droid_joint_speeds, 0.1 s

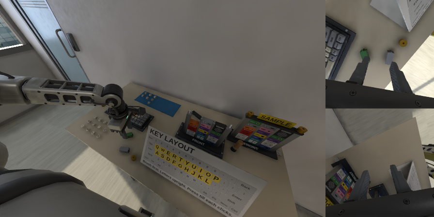R joints 109 94 -101 127 -86 97 -36, 300 -378 260, 0 0 -100, -94 35 0, 44. L joints 83 71 -104 127 -105 75 -23, 327 272 127, 0 0 -100, -99 -15 0, 44. Torso joints 480. Base. Head 19 45. Camera 117 27 555, 67 23 -71, 33 -95 0

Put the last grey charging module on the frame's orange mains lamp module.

[0.00, -0.03, 0.00, 0.00, 0.00, 0.00, 0.03, 0.60, 0.00, 0.01, 0.00, -0.02, 0.01, -0.01, -0.03, 0.60, 0.000, -0.095, 0.004, 0.25, 0.00, 0.00]
